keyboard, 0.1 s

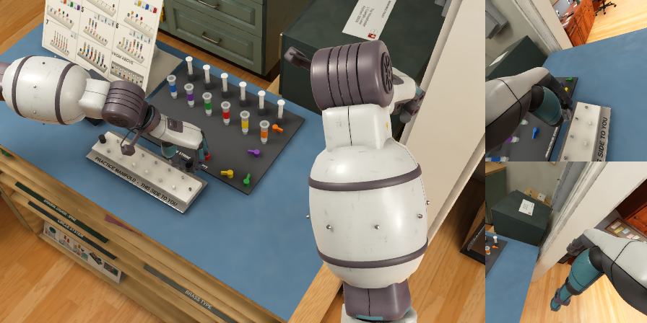R 201 697 546, 0 100 0, 76 0 65, 119, tips 21 -14 152, 30 130 154, 6 130 155. L -156 1104 763, 0 100 -1, -99 0 -14, 6, tips 21 -44 152, 34 -72 155, 9 -69 155. Base. Camera 1189, -1 82 57, 100 2 0

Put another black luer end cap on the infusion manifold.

L> d1 s3 q4 x6
